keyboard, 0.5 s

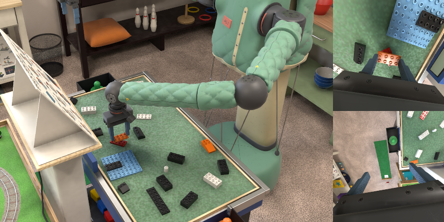R -421 830 1763, 0 100 0, 60 0 -80, 110. L -182 1135 1309, 0 100 0, -87 0 -49, 56. Base. Camera 1198, 0 61 79, 100 -1 0

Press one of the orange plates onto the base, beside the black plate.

L> d12 f10 s73 e4 x10
